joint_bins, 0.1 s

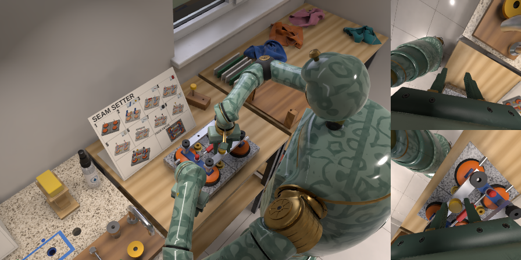R joints 78 27 -87 118 111 -114 0, 358 -68 154, -1 0 -100, 79 61 -1, 38. L joints 49 48 -57 130 112 -132 -151, 345 200 142, 0 0 -100, 100 2 0, 41. Torso joints 366. Base. Camera 114 613 1123, 30 -57 -77, -87 -49 2

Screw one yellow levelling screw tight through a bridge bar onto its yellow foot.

123 127 133 128 130 121 87 89 129 128 128 128 129 128 128 94 127 128 128 128
